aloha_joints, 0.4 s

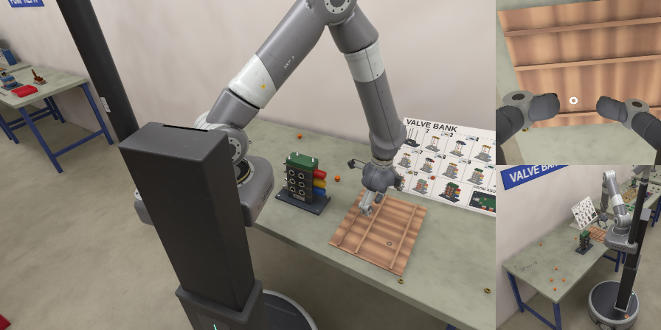R joints 44 42 -11 119 15 25 -58, 325 -369 128, 0 1 -100, 93 -36 -1, 35, tips 0 -30 158, 30 125 156, 0 28 161, -30 125 157. Torso joints 937. Base. Camera -457 -360 860, 71 40 -59, 41 -90 -12
[0.776, 0.735, -0.196, 2.071, 0.256, 0.436, -1.008, 0.23, 0.000, -0.030, 0.158, 0.030, 0.125, 0.156, 0.000, 0.028, 0.161, -0.030, 0.125, 0.157, 0.937, 0.000, 0.000, 0.000]

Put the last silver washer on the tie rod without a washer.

[0.934, 0.950, -0.159, 1.889, 0.305, 0.388, -1.028, 0.23, 0.000, -0.030, 0.158, 0.030, 0.126, 0.156, 0.000, 0.028, 0.161, -0.030, 0.125, 0.157, 0.937, 0.000, 0.000, 0.000]
